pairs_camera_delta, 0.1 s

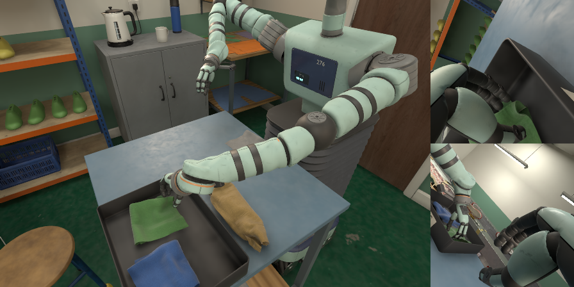R -42 -188 866, -20 98 5, -28 -1 -96, 30, tips 13 18 104, 17 61 105, 3 61 105. L -126 156 685, -24 80 54, 59 56 -58, 32, tips 13 -17 105, 18 -62 105, 3 -62 105. Base. Camera 576, -1 -80 -60

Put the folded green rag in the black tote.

R: position x=+0 y=+0 z=+0 grip=-1 thumb thumb_x=+0 thumb_y=+0 thumb_z=+0 index index_x=+0 index_y=+0 index_z=+0 middle middle_x=+0 middle_y=+1 middle_z=+0 | L: position x=+1 y=-8 z=-8 rotation rx=+0.3 ry=-0.1 rz=-0.7 grip=+1 thumb thumb_x=+0 thumb_y=+0 thumb_z=+0 index index_x=+0 index_y=-1 index_z=+0 middle middle_x=+0 middle_y=-1 middle_z=+0 | base forward=+0 left=+0 turn_left=+0.0
